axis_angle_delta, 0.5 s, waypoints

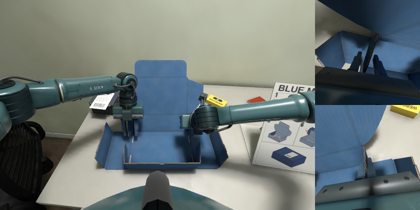R 490 -136 55, 56 0 -83, 0 -100 0, 2. L 454 108 47, -37 0 -93, 0 -100 0, 34. Base. Head 0 44. Camera 111 0 533, 72 0 -70, 0 -100 0

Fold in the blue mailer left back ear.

right position: 0.1 0.0 -0.3; rotation: -0.39 -0.91 -0.14 0.3; gripper: 0.1
left position: 0.1 0.0 0.1; gripper: 0.0
base: -0.1 0.0 0.0
head: -0.1 -0.6
